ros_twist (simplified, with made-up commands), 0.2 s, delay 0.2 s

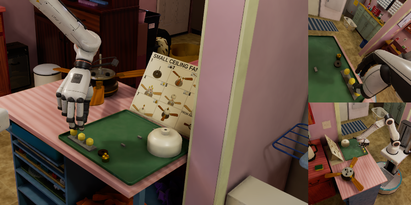R 284 -350 94, 1 0 -100, -98 -20 -1, 34, tips 21 39 177, 34 94 178, 9 95 177, -14 57 94, -30 55 85. Base. Camera -764 -1047 765, 84 33 -42, 39 -92 6

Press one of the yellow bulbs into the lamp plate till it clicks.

twist: {linear: {x: 0.000, y: 0.000, z: 0.000}, angular: {x: 0.00, y: 0.00, z: 0.00}}
gripper: {position: 0.034}
thumb: {thumb_x: 0.000, thumb_y: 0.000, thumb_z: 0.000}
index: {index_x: 0.000, index_y: 0.000, index_z: 0.000}
middle: {middle_x: 0.000, middle_y: 0.000, middle_z: 0.000}
ring: {ring_x: 0.000, ring_y: 0.000, ring_z: 0.000}
little: {little_x: 0.000, little_y: 0.000, little_z: 0.000}
cmd_vel: {linear: {x: 0.000, y: 0.000}, angular: {z: 0.00}}
